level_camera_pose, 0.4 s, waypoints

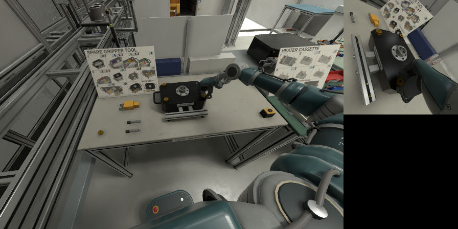R 184 467 503, -2 100 -1, -74 -1 67, 10, tips 9 29 124, 20 63 126, 7 45 70, -10 42 62, -22 40 56. Base. Head -17 52. Camera 1421, 0 79 61, 100 0 0
R546617376498600499426499567010t500500500i500500500m500500500r500500500l500500500 B500500500 E500500

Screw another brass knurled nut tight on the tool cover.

R546617376498600499426499567013t505497500i495504500l501500499
